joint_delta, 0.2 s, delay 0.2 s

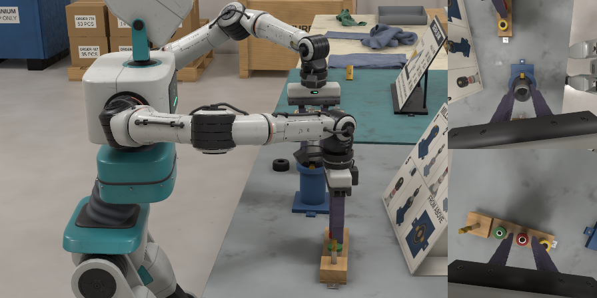R joints 105 47 -111 82 101 -81 32, 533 -315 48, 0 0 -100, 0 100 0, 48. L joints 123 -7 -121 59 -44 81 -37, 504 -47 163, 0 0 -100, -100 0 0, 39. Torso joints 333. Base. Camera 337 -1846 805, -3 94 -34, 100 2 -3

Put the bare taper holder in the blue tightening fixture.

R499500500501500500501460 L500501498505501496501516 B500500500
